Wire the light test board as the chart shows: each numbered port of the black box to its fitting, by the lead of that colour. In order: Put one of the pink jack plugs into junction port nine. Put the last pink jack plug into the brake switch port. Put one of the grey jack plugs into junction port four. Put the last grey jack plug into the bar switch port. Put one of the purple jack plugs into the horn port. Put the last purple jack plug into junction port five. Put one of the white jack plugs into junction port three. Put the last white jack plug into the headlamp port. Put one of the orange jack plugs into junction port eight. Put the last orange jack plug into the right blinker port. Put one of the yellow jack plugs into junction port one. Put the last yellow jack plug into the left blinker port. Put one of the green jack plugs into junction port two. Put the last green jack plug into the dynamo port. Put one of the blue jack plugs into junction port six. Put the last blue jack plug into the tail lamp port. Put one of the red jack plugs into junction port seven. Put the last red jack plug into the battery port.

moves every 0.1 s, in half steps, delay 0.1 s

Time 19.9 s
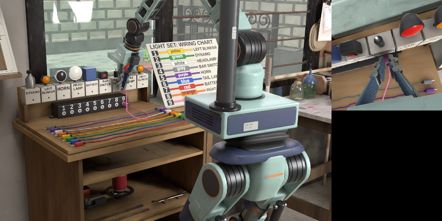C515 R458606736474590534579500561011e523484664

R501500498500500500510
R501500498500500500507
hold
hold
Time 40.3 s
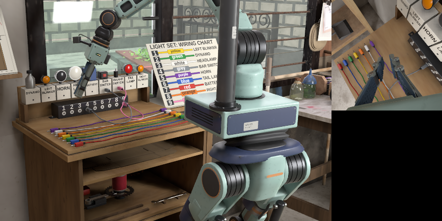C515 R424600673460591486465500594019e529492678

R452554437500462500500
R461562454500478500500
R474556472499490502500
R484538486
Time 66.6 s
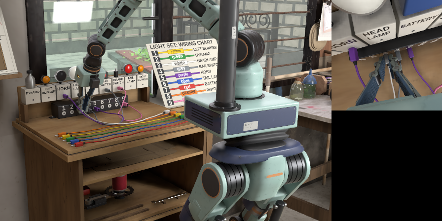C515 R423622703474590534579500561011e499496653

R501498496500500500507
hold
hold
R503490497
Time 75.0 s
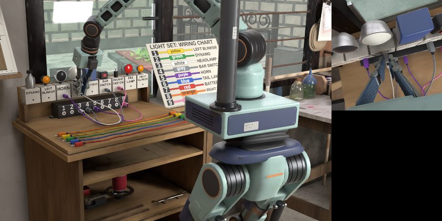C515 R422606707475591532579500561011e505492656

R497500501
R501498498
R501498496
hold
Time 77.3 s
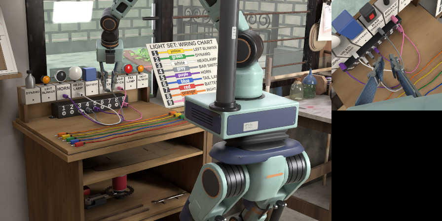C515 R455598702497591542600501506019e514477638

R588504508500556500500
R590504509500558500500
R591504507499558497500
R591504507499558497500
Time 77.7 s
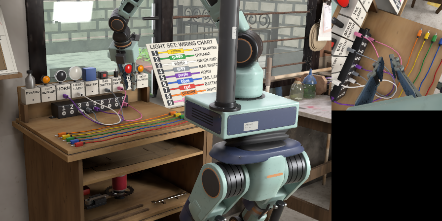C515 R472599704512591541595501469019e515476636

R590508509498558499500
R594512510498558499500
R588526514499552497500
R581550518499542497500
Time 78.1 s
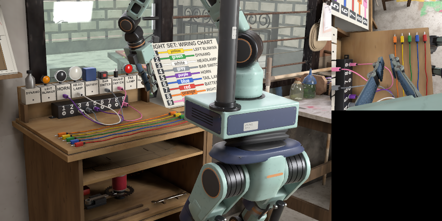C515 R492601706528591531574501432019e516475637

R563564520500526500500
R542560519500512500500
R521542514
R507520505
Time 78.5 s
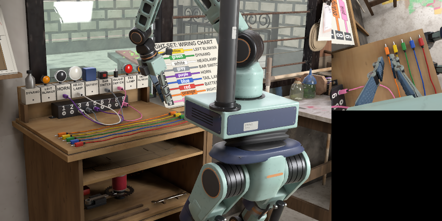C515 R504614710533591525561500421019e510482645

R502506501
hold
hold
R507512505
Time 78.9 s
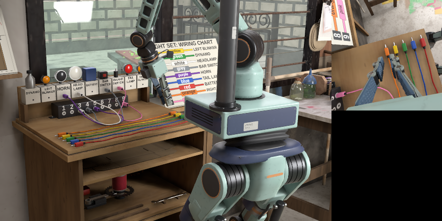C515 R504615710533591526561500421019e510482645

R516526510e494512517
R519534513e488518521
R517534512503500499500e487520519
R514532509e486520514
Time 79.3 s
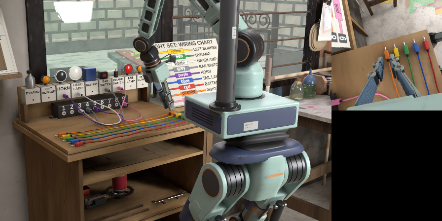C515 R507620712533591526561500421019e509484648

R511528506500500500481e489516513
R504514506e494508506
R501504503
hold
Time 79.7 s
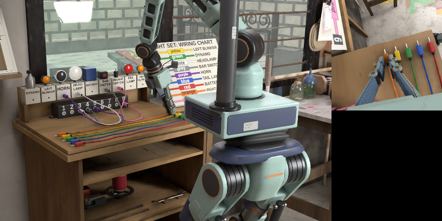C515 R509625713534590526561500421012e506488651

hold
hold
R498494499
R498472499
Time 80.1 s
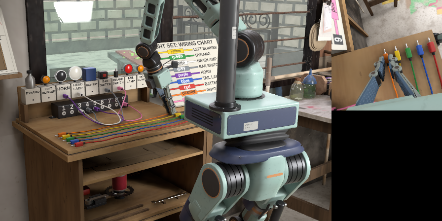C515 R509624713534590526561500421011e506488650

R497444497
R496420494
R491408497500496500500
R477408500500482500500
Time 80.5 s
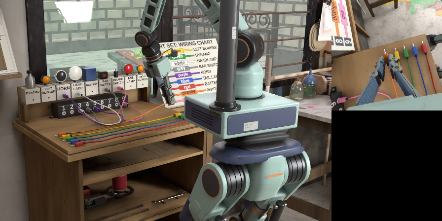C515 R508611713533591527562501421011e512481646

R461416503499466497500
R447440507499454497500
R439464510501446498500
R437482512502444501500
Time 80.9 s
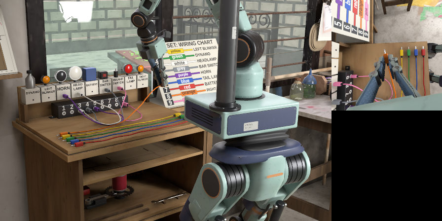C515 R499596714525591534581500441011e522473640

R437488512502444501500
R439492510500444500500
R439494510500442500500
R441494511500444500500
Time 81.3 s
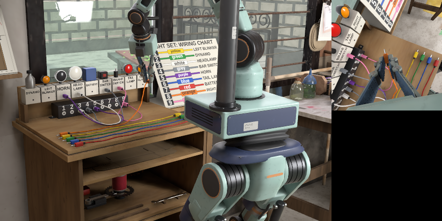C515 R485593716509591541598499480011e524471639

R439492510499444502500
R437492510499444502500
R439494510501442503500
R439500510502444501500
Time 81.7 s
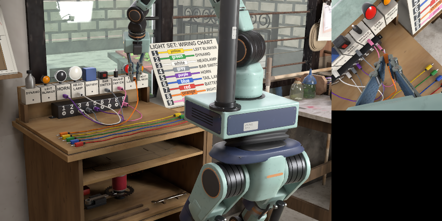C515 R471592718491591541597500523011e527471643

R442508509500446500500
R448536509500454500500
R461564509499466502500
R478584507499480502500
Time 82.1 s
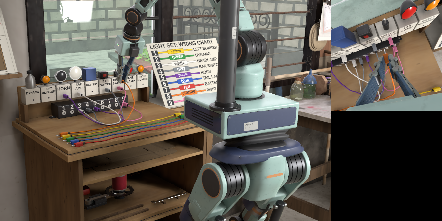C515 R459599720476591534581499558011e527476655

R494588504
R508580507
R514570514
R512556515
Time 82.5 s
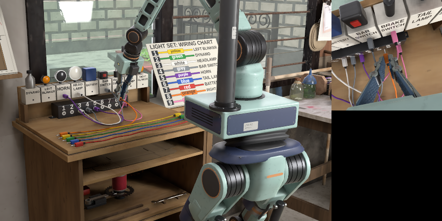C515 R459617722474591533579500561011e519485662

R505542510
R501524503
hold
hold
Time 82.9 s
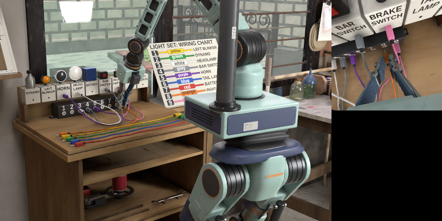C515 R460623724474591534579500561011e516488663

hold
R498498506
R499496510
R496498511502498501500
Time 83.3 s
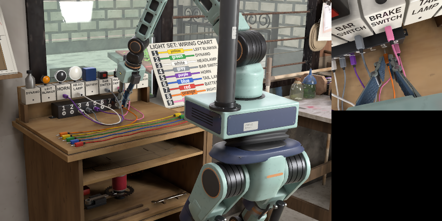C515 R460622724474591534579500561011e516488664

R493500513
R491500514500500500500
R488498517
R487498519
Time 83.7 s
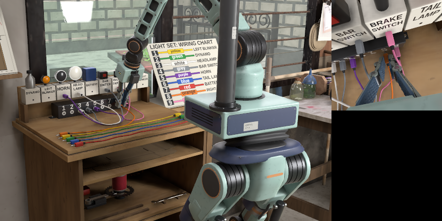C515 R459622726474591533579500562011e516489665

R486498521
R484498520
R484498522
hold
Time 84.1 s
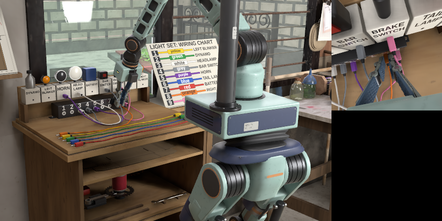C515 R457622728475591532579499561011e517491668

hold
R495500509
R499500504
R502498501
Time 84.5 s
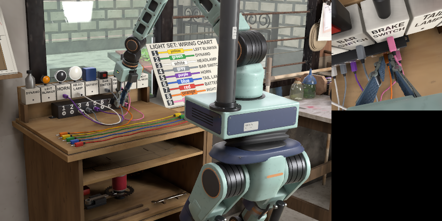C515 R457622728474591533579500561011e517490667

R503498499
hold
hold
R500500500500500500500
hold
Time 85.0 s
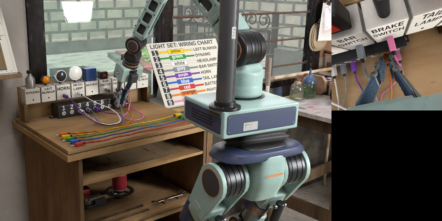C515 R457622728474591534579500561011e517490667

hold
hold
R501500498500500500510
R501500498500500500507
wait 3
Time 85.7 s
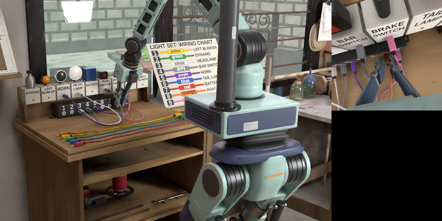C515 R457622728474591534579500561011e516490667

hold
hold
hold
R504490499
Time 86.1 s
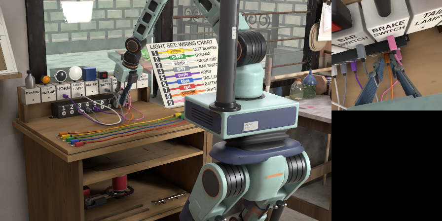C515 R457622728474591534579500561019e516490666

R510468491
R517444481
R520428473
R520422469499498502500
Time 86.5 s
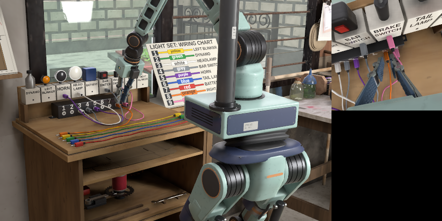C515 R459616726474591534579500561019e520485664

R518424462500494500500
R505436449500482500500
R482462430500464500500
R465486420499452497500
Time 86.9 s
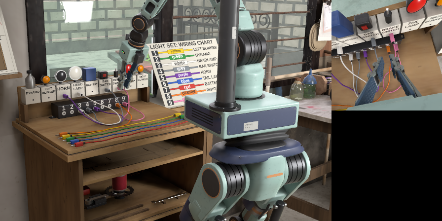C515 R462600717471590532575500566019e532474655

R454500414499446497500
R451504415500444500500
R455506416500444500500
R453504416498444499500
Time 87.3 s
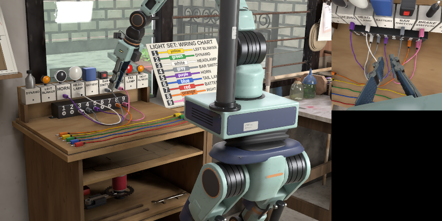C515 R454598699462590520545499589019e537473657

R455504416498446499500
R455504418497444501500
R455506416497444501500
R455506416500446500500e490542552
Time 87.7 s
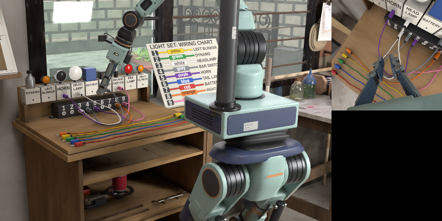C515 R444599681458591502505499600019e539478666

R455504416500446500500e481544546
R456508414498446499500e472550543
R452516413497446501500
R452528419499452502500
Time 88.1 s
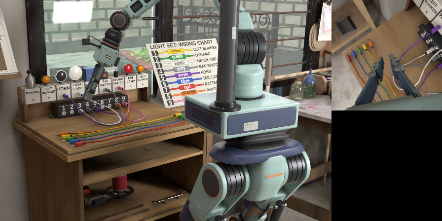C515 R433601660462591483459500591019e532490677

R454548433500464500500
R460562450500478500500
R470558470
R484540486
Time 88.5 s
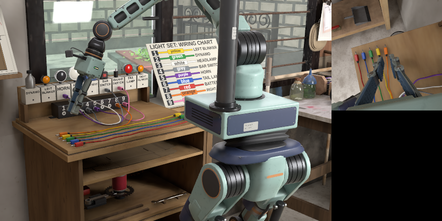C515 R424610648467591474439500579019e521500680

R494520494
hold
hold
hold
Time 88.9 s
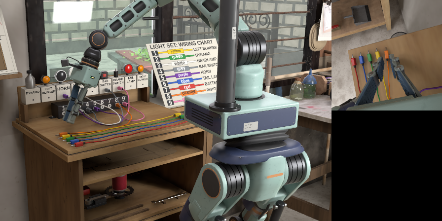C515 R422615645466591474439500579019e517502679

R499510497500510500500
R496522494500520500500
R491532490500520500500
R488536492500514500500
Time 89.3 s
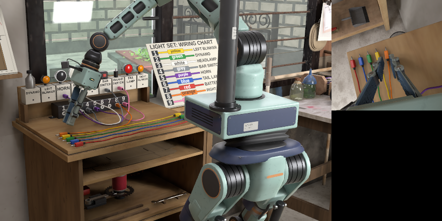C515 R422618645465591477445500584019e516501677

R488534492
R489528494500502500481
R492516497
hold
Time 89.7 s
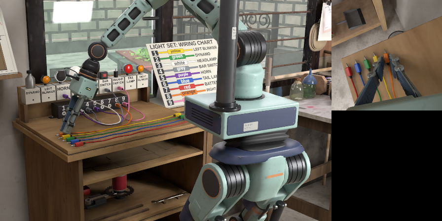C515 R419625643464591479450500587017e510503673

hold
hold
hold
R502496501
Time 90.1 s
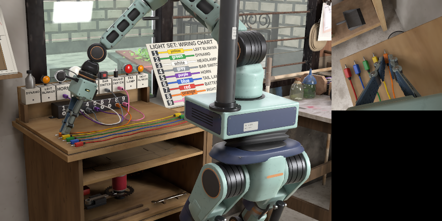C515 R419626643463591479450500587011e509503673

R504474501
R505444504
R508420507500502500500
R516412514500504500500
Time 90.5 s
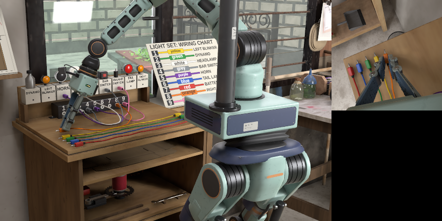C515 R420620643463591479451500587011e512500673

R532418535500514500500
R549432560498524499500
R562458581498532499500
R571482593499538497500
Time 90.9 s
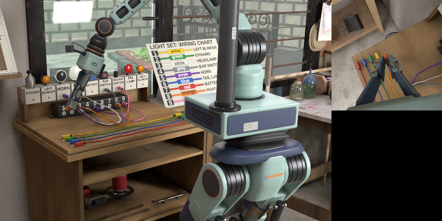C515 R426602651461590483460499592011e526488671

R573496600501542498500
R575496601500544500500
R575496601500544500500
R575496601501542498500
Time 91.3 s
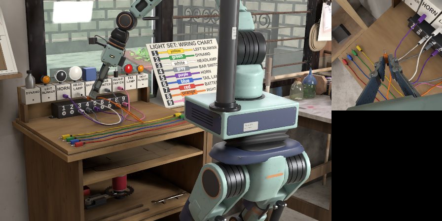C515 R442599672457590495490500599011e539479668

R573496600501542498500
R575496601501542498500
R575494599500542500500e531486490
R575496599500544500500e526490492
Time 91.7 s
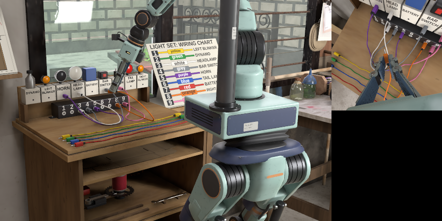C515 R458598694459591509522500598011e548475664

R575496601501544498500
R575494601503542499500
R575494599502542501500
R573494600500542500500
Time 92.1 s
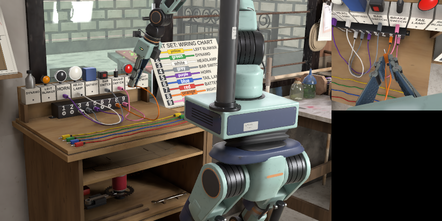C515 R474597715464591521552500586011e553473663

R568500600501542498500
R557508596501538498500
R528524584503526499500
R497538569502514501500
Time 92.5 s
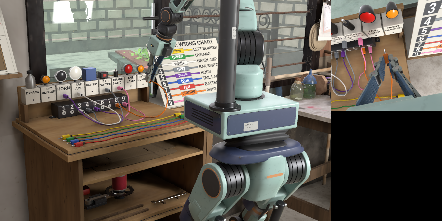C515 R490598739473591532577501564011e552477668

R480542550502506501500
R478534533
R484518516
hold
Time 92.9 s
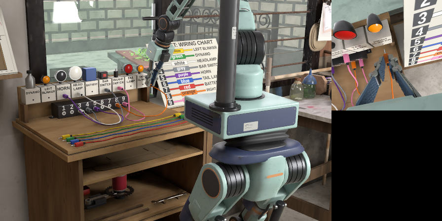C515 R487606749474591533579500561011e547483675

hold
R501502498
R500502500
R496500505500502500500
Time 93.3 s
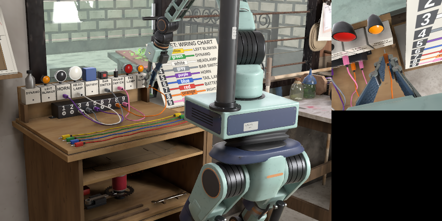C515 R487606749474590534579500561011e546483675

R490496509
R490498511
R492498512
R491498514
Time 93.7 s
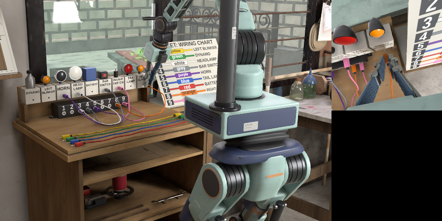C515 R485606751474591534580500561011e545484676

R488500515
R486500516
R484500520
R485500518
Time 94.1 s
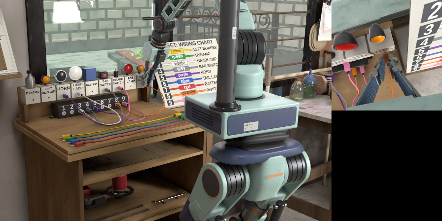C515 R484606753475591533580500560011e544486678

R484500520
hold
R490500511
R494500506
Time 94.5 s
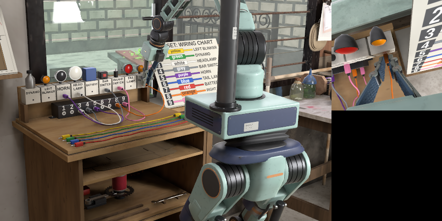C515 R483606754475591533580500560011e544487679

R498500499
R501500498
R501500496
hold
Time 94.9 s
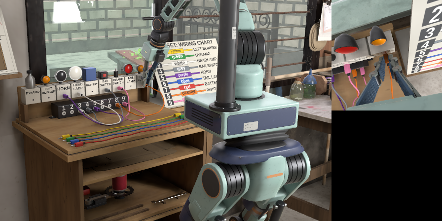C515 R483606754475591534580500560011e544486678

hold
R501500496500500500510
R501500496500500500507
hold
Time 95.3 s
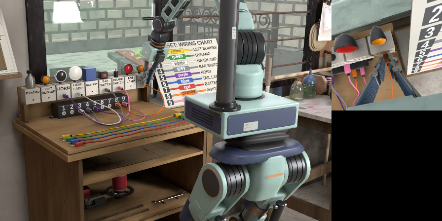C515 R483606754474590534580500560012e544486678

hold
R507490492
R519470475
R516462448500492500500
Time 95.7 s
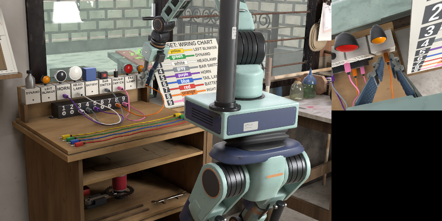C515 R483605753474590534580500560019e545485677

R495466418500478500500
R470484398498466499500
R450500389498456499500
R438510387498450499500
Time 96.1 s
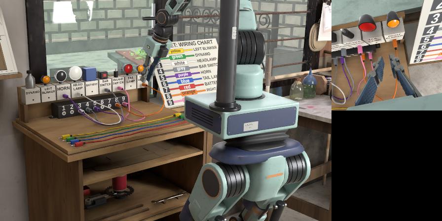C515 R483599737469590530570500571019e550477668

R436512388500450500500
R436512388500450500500e505506510
R436512386498450499500e500510517
R436512386498450499500e493514519
